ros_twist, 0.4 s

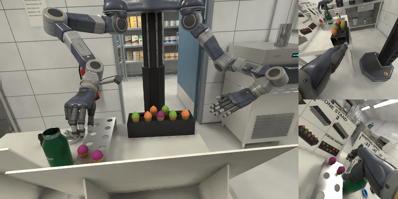R 621 -282 145, 38 -5 -92, 91 -13 39, 48, tips 15 15 125, 23 79 125, 7 79 125, -10 40 66, -21 39 59. L 384 319 57, -44 -14 -89, -25 97 -3, 28, tips 55 -104 74, 27 -140 101, 5 -154 102, -17 -145 97, -40 -123 85. Base. Camera 1067 -94 434, -91 4 -40, 7 100 -4

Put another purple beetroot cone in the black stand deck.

right_twist: {linear: {x: 0.016, y: -0.021, z: 0.000}, angular: {x: 0.00, y: 0.02, z: -0.02}}
right_gripper: {position: 0.049}
right_thumb: {thumb_x: 0.000, thumb_y: 0.000, thumb_z: 0.000}
right_index: {index_x: 0.000, index_y: 0.000, index_z: 0.000}
right_middle: {middle_x: 0.000, middle_y: 0.000, middle_z: 0.000}
right_ring: {ring_x: 0.000, ring_y: 0.000, ring_z: 0.000}
right_little: {little_x: 0.000, little_y: 0.000, little_z: 0.000}
left_twist: {linear: {x: 0.000, y: 0.000, z: 0.000}, angular: {x: 0.00, y: 0.00, z: 0.00}}
left_gripper: {position: 0.028}
left_thumb: {thumb_x: 0.000, thumb_y: 0.000, thumb_z: 0.000}
left_index: {index_x: 0.000, index_y: 0.000, index_z: 0.000}
left_middle: {middle_x: 0.000, middle_y: 0.000, middle_z: 0.000}
left_ring: {ring_x: 0.000, ring_y: 0.000, ring_z: 0.000}
left_little: {little_x: 0.000, little_y: 0.000, little_z: 0.000}
cmd_vel: {linear: {x: 0.000, y: 0.000}, angular: {z: 0.000}}
